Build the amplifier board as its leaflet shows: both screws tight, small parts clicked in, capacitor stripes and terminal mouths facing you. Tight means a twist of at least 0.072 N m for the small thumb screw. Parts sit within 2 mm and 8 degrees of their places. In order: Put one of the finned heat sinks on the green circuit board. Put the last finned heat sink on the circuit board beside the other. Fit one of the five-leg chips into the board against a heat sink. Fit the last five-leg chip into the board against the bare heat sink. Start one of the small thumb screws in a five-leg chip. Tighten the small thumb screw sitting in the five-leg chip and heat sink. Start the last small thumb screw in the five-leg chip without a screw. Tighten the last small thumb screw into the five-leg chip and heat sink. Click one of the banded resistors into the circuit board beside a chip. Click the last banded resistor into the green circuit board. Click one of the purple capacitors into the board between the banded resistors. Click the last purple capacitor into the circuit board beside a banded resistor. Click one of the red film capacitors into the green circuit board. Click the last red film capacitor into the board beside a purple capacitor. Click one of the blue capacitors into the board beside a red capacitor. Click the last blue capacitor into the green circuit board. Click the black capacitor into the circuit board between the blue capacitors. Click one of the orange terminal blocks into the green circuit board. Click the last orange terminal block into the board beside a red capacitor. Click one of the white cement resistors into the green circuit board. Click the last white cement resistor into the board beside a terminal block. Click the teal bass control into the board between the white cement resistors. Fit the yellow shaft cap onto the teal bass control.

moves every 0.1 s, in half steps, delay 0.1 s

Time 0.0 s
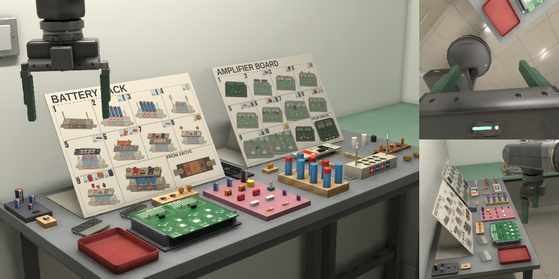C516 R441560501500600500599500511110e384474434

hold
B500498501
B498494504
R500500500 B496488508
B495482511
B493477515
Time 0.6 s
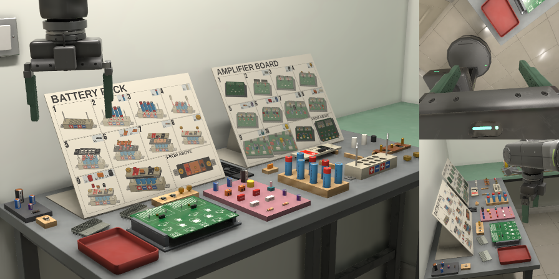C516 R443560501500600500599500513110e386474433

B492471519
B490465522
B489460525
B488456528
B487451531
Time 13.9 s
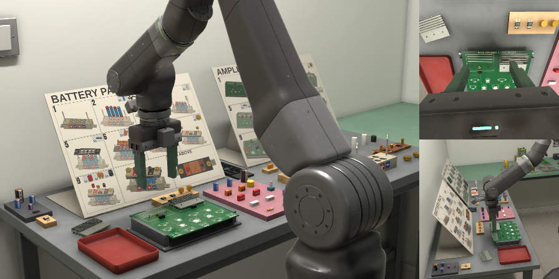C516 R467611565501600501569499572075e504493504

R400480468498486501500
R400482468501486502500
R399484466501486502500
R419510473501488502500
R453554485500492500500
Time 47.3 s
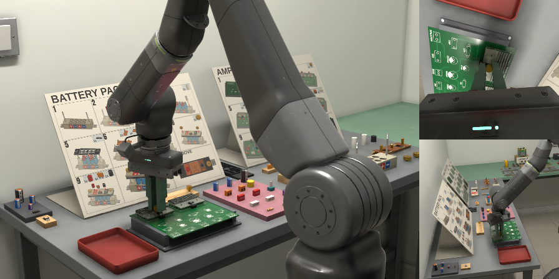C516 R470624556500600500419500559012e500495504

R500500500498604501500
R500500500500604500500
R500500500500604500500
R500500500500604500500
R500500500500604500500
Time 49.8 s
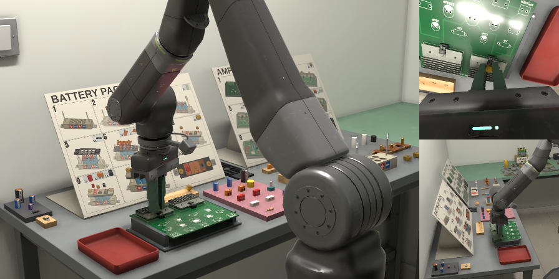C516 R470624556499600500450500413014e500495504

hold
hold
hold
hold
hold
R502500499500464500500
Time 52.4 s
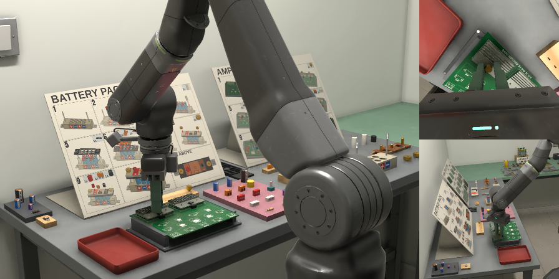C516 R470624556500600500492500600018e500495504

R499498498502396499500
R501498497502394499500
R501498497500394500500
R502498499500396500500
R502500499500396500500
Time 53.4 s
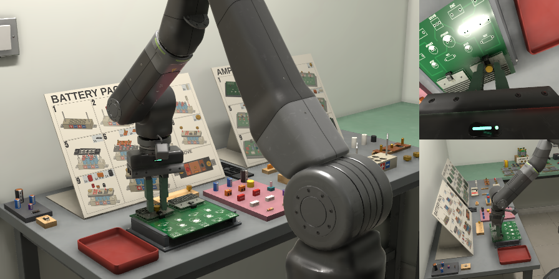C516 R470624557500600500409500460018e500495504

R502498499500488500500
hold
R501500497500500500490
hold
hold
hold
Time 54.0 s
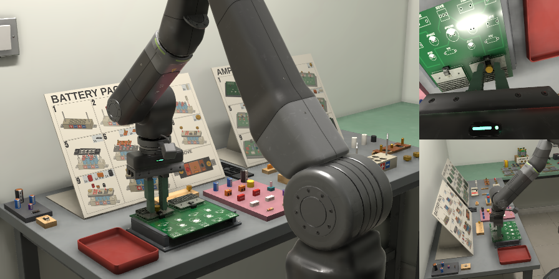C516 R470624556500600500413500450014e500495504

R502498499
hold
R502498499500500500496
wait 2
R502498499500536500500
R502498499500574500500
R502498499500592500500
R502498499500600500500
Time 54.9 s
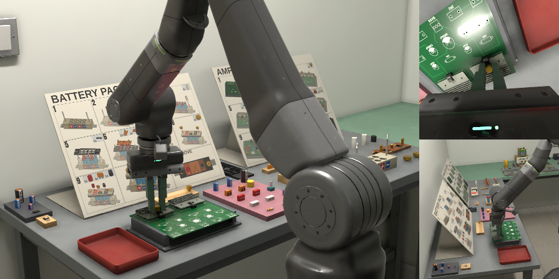C516 R470624556500600500403500476012e500495504

R502498499501602502500
R502498499501604502500
R502498499498604501500
R502498499498604501500
R502498499500604500500
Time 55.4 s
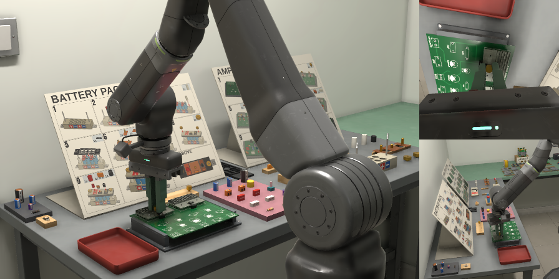C516 R470624556500600500426500567012e500495504

R502498499500604500500
R500498500500604500500
R500498500500604500500
R500498500500604500500
R500498500500604500500
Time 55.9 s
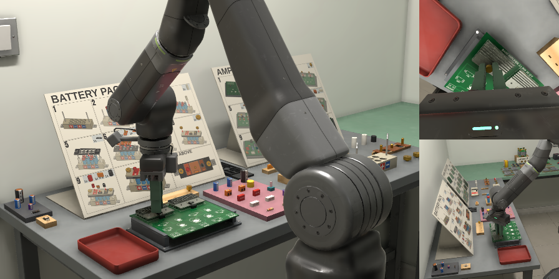C516 R470624556500600500516500599012e500495504

R500498500500604500500
R500498500500604500500
R500498500500604500500
R500498500501604502500
R502498499501604502500
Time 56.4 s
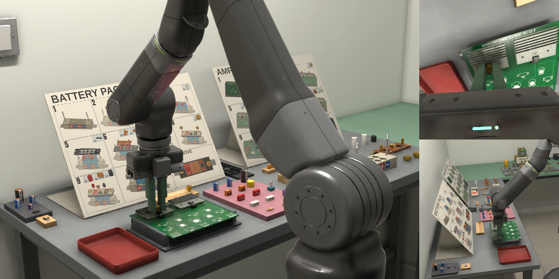C516 R470624556500600500592500540012e500495504

R502498499501604502500
R502498499500604500500
R502498499500604500500
R502498499501604502500
R502498499501606502500
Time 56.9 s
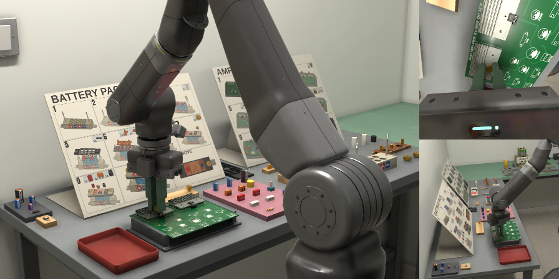C516 R470624556500600500583500445012e500495504

R502498499500606500500
R502498499500604500500
R502498499500604500500
R502498499500600500500
R502498499500586500500
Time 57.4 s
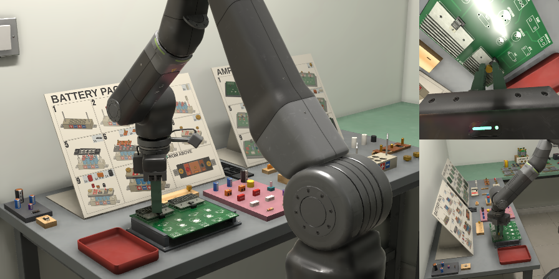C516 R470624556500600500498500400012e500495504

R502498499500566500510
R502498499500538500507
hold
hold
hold
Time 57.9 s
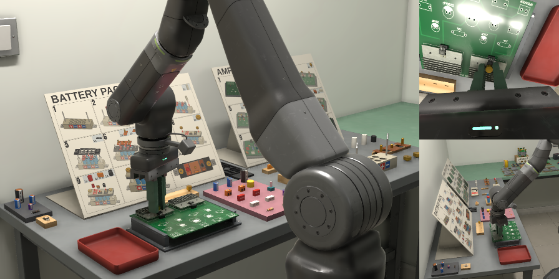C516 R470624556500600500449500414022e500495504

hold
hold
hold
R500498500501464502500
R500498500501428502500
R501498497500410500500
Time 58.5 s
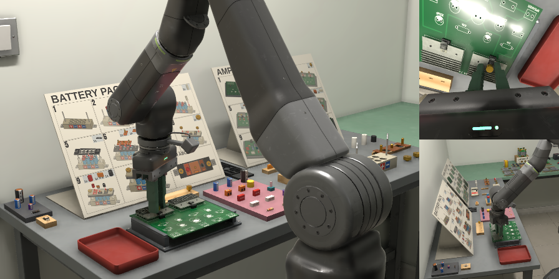C516 R470624557499600500467500406019e500495504

R501498497500402500500
R501498497500398500500
R502498499502398499500
R502498499502398499500
R501500497500396500500
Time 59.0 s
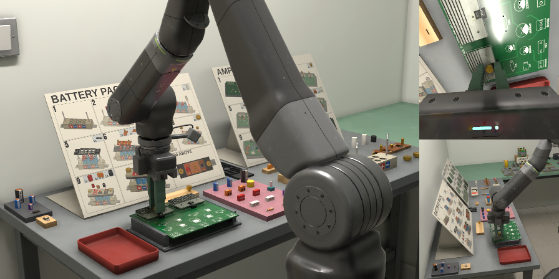C516 R470624557500600500557500418019e500495504

R501500497500396500500
R500498500500398500500
R500498500500398500500
R502500499500398500500
R501498497502396499500
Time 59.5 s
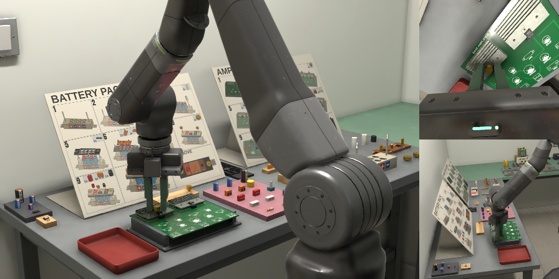C516 R470624557500600500600500503019e500495504

R501498497502396499500
R501498497500398500500
R502500499500398500500
R500498500500398500500
R501498497502398499500
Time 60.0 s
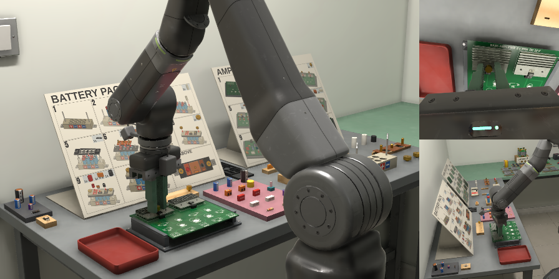C516 R470624557500600500553500585019e500495504

R501498497502396499500
R502498499500396500500
R500500500500398500500
R500500500500398500500
R501498497502396499500
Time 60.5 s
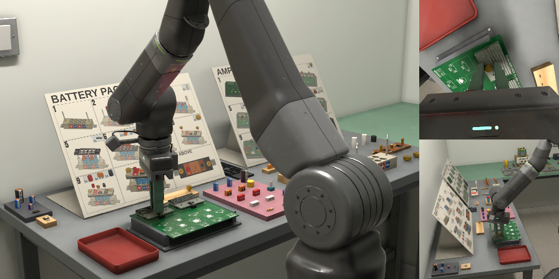C516 R470624557500600500458500591019e500495504

R501498497502396499500
R501498497500398500500
R502498499500398500500
R502498499500398500500
R502498499500400500500
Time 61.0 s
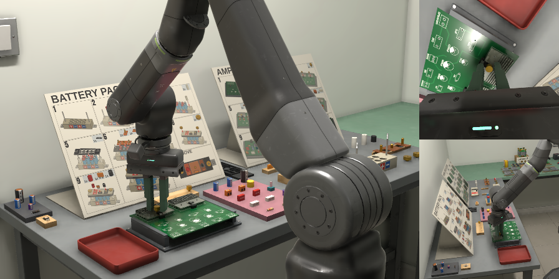C516 R470624556500600500400500506019e500495504

R500500500501414502500
R499500498501434502500
R501498497500464500500
hold
hold
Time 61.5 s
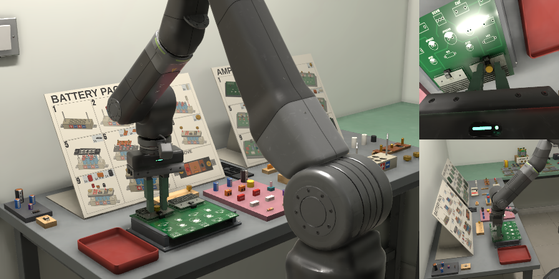C516 R470624556500600500410500457019e500495504

R502500499500500500489
hold
hold
R499498498
hold
hold
R502498499500500500496
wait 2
R502498499500536500500
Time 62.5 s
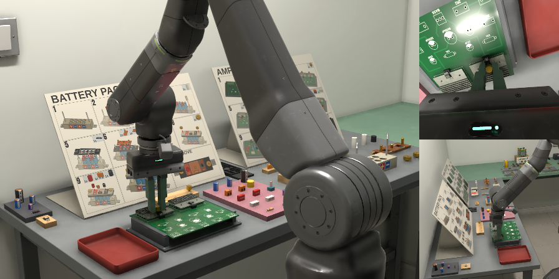C516 R470624556500600500410500457011e500495504

R502498499500572500500
R502498499500590500500
R502498499500598500500
R502498499500602500500
R502498499500602500500
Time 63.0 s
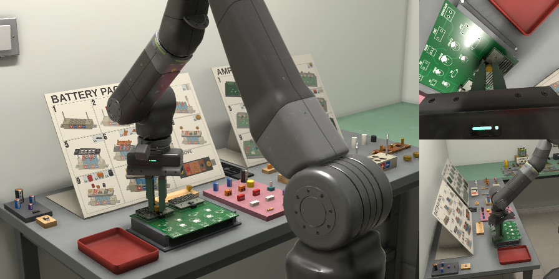C516 R470624557500600500402500520011e500495504

R502498499500602500500
R500498500500604500500
R500498500500604500500
R500498500500602500500
R500498500500602500500
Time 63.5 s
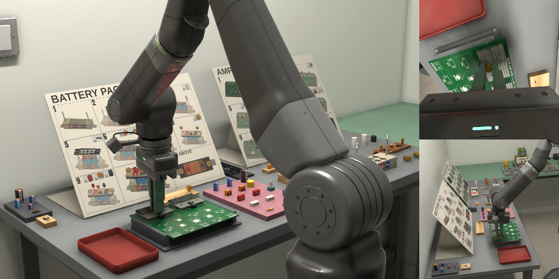C516 R470624556500600500463500593011e500495504

R500498500500604500500
R500498500500604500500
R500498500501602502500
R500498500501602502500
R500498500500604500500
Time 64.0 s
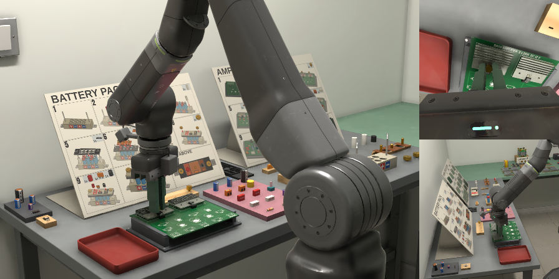C516 R470624556500600500557500582012e500495504

R500498500500604500500
R501498502501602502500
R501498502501602502500
R501498502500604500500
R501498502500604500500
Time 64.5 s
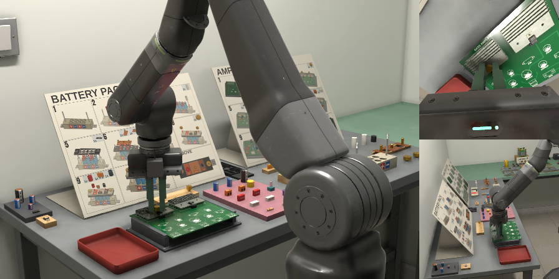C516 R470624556500600500600500498012e500495504

R501498502501602502500
R502498499501604502500
R502498499500602500500
R502498499500586500500
R500498500500566500500
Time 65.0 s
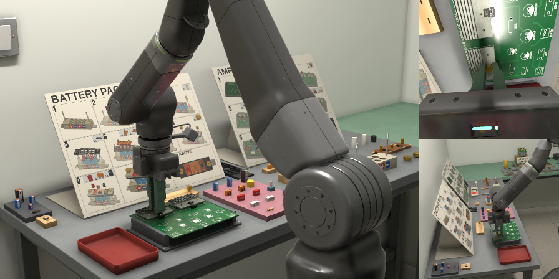C516 R470624556500600500554500416012e500495504

R500498500500538500500
hold
hold
R500498500503500501510
R500498500503500501508
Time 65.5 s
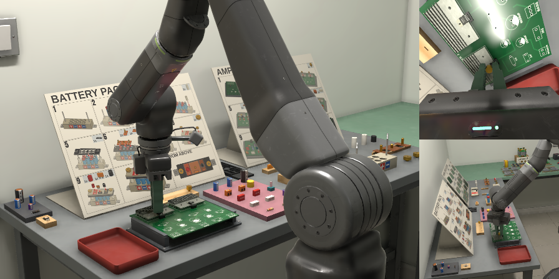C516 R470624556500600499525499403012e500495505

hold
hold
R501494497
R501478497
R503466501500496500500
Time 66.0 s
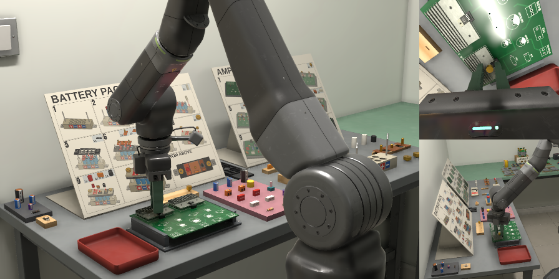C516 R470624557500600500525501403020e500495504

R508470520500484500500
R514482540500470500500
R518492549500464500500
R519498551500464500500
R520500553500464500500
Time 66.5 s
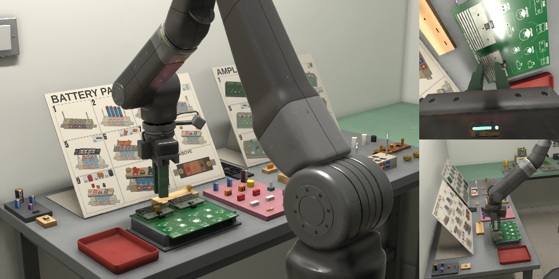C516 R473618564499600500543500410020e503494506

R517500551500464500500
R517500551502464499500
R519502551502464499500
R519502551500464500500
R519500551500464500500
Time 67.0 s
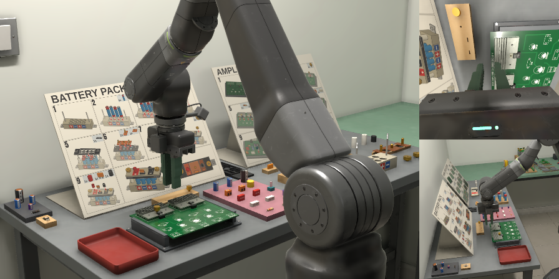C516 R477618579499600500572500430020e505498515

R517500551502462499500
R516502550502462499500
R517504551502464499500
R519506551500466500500
R517512547500464500500
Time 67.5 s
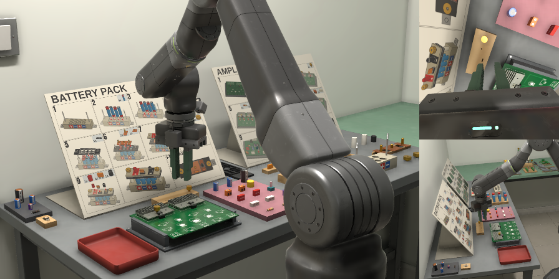C516 R483620595500600500593500463020e506506526

R515518541502466499500
R509526527502476499500
R505526511500484500500
R501516502
hold
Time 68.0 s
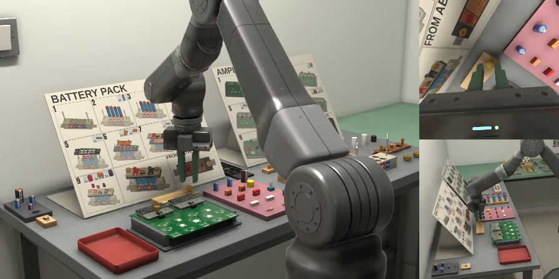C516 R485625603500600500599500486020e506512531

hold
R500498496
R500500496
R498506496
R498512496
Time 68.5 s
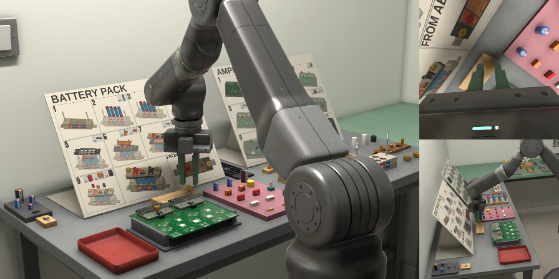C516 R485626603500600500599500486020e506512532

R500512496
R500510496
R499506498
hold
R501498497
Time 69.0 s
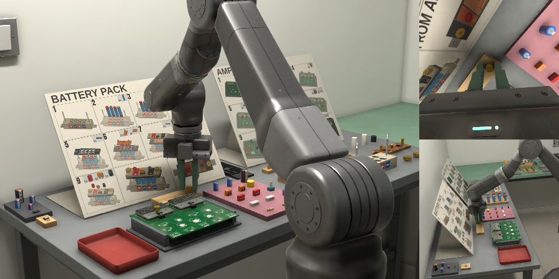C516 R485630603500600500599500486020e505514533

R501498497501500502488
hold
hold
hold
hold
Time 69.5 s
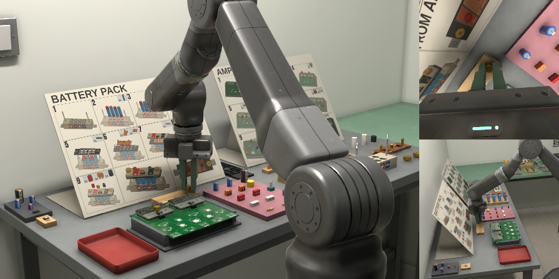C516 R485630603499600500599501486012e505514533

hold
R501494497502500499496
R501480497
R500466496500498500500
R501462491500486500500
R500466485500474500500
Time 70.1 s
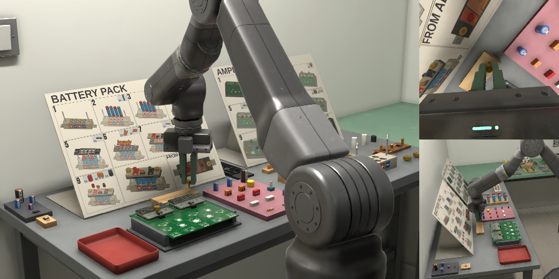C516 R485625603499600500599501488012e506511531

R501472476500468500500
R502478469499466498500
R501482467499466498500
R501488465500466500500
R502490462500466500500
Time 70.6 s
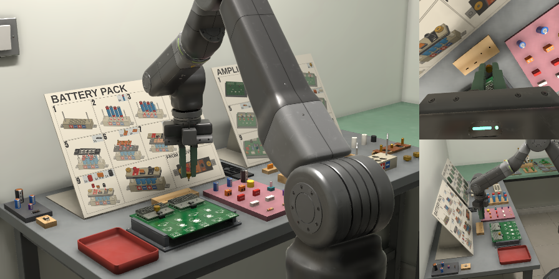C516 R486619596500600500598500519012e508505525

R504492462500468500500
R502494462500468500500
R502496462500466500500
R502494462500466500500
R504494462500466500500
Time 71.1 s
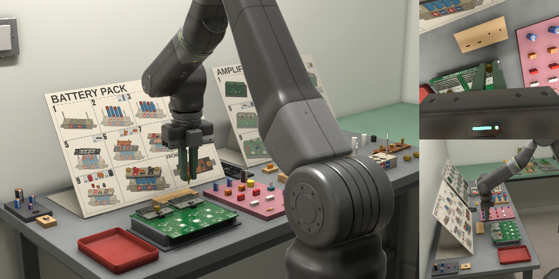C516 R486618586500600500587500550012e509500519

R502496462500466500500
R501498461500466500500
R502498462500466500500
R503498464500468500500
R503504464500468500500
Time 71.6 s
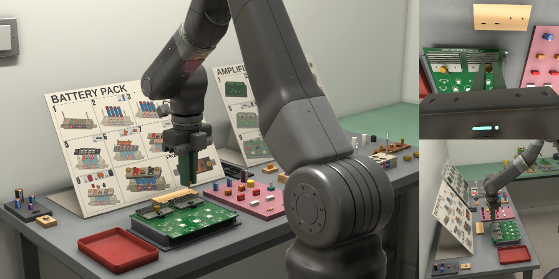C516 R486617576500600500566500575012e510495513

R501508467500468500500
R502518480500480500500
R501524493
R501516497
hold
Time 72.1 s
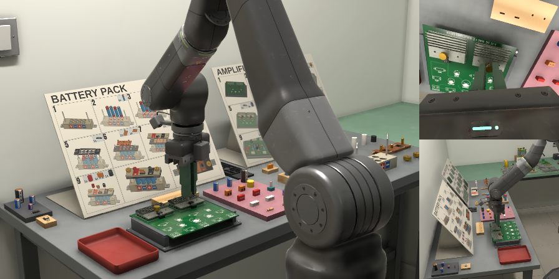C516 R487622571500600500551500586012e509495511

R501498497
hold
hold
R499500498
R501502497
R501504497
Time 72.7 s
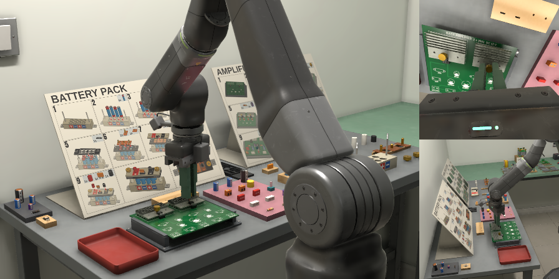C516 R487622570500600500551500586012e508495512

R502506499
R499506498
R501506497
R501504497
R502502499
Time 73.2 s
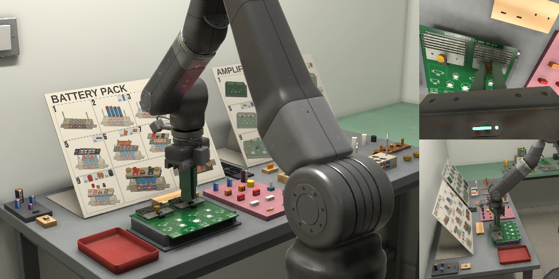C516 R487624570500600500551500586012e508496512

hold
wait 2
R501502497500506500500
R501502497500534500500
R501502497500566500500
R502502499500588500500
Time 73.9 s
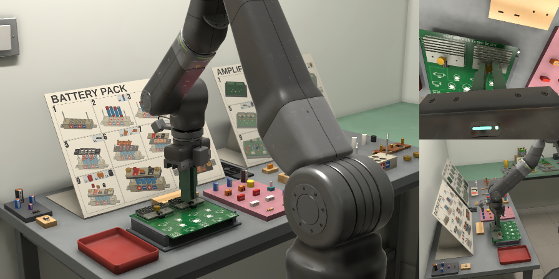C516 R487624570500600500561500580012e508496513

R502502499500600500500
R502502499500604500500
R501502497500604500500
R501502497500602500500
R501502497500602500500
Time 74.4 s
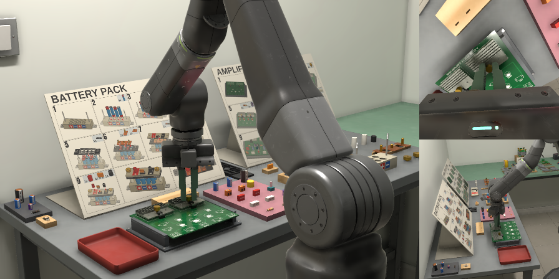C516 R487624570500600500600500500012e508496512

R502502499501604502500
R502502499501604502500
R502502499498604501500
R501502497498604501500
R501502497500604500500
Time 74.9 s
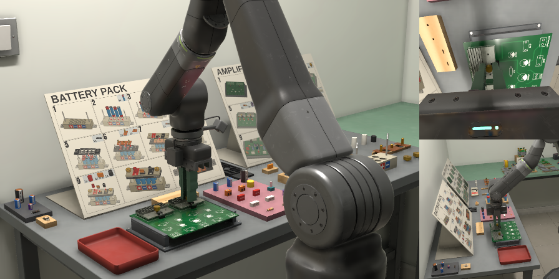C516 R487624570500600500548500412012e508496513

R501502497500604500500
R502502499500604500500
R502502499500600500500
R502502499500586500500
R501502497500566500510
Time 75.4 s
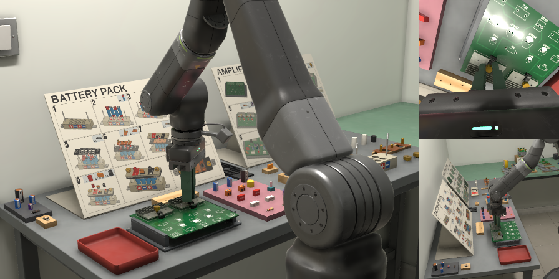C516 R487624570500600500463500407012e508496513

R501502497500538500507
hold
hold
hold
hold
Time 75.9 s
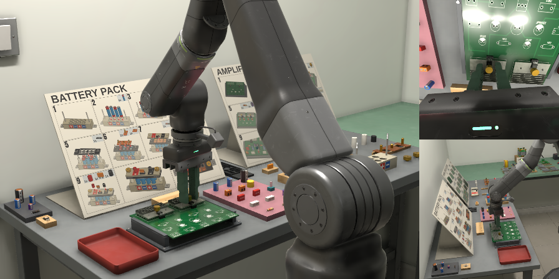C516 R487624570500600500436500423019e507496513

hold
R500498500
hold
hold
R501498497
R501498497500494500500
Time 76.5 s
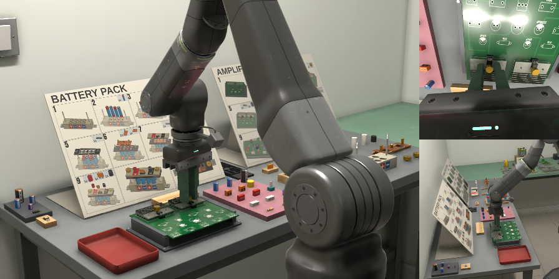C516 R487624570500600500436500423019e507496513

R501498497500464500500
R501498497502432499500
R501498497502412499500
R499498498500400500500
R500500500500396500500
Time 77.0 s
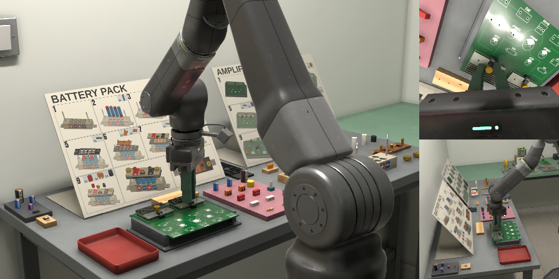C516 R487624570500600500486500401019e507496512

R502500499500396500500
R501498497500396500500
R501498497500396500500
R499498498500396500500
R499498498500396500500
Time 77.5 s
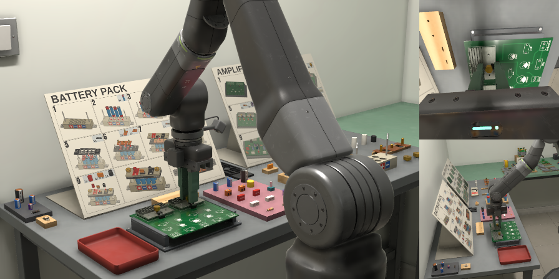C516 R487624570500600500576500434019e508496513

R501498497500396500500
R501500497500396500500
R502500499502396499500
R502498499502396499500
R501498497500396500500
